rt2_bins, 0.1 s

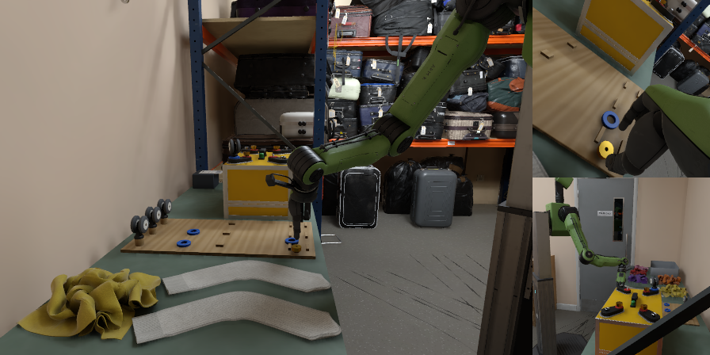R 340 -472 72, 0 0 -100, -68 -73 0, 24, tips 15 19 124, 15 74 126, 6 44 74, -10 40 66. Base. Camera 933 117 391, -63 -75 -20, -77 64 0

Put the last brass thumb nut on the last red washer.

0 128 127 127 128 128 128 191 128 128 128 128 128 128 128 128 128 128 128 128 128 128 128
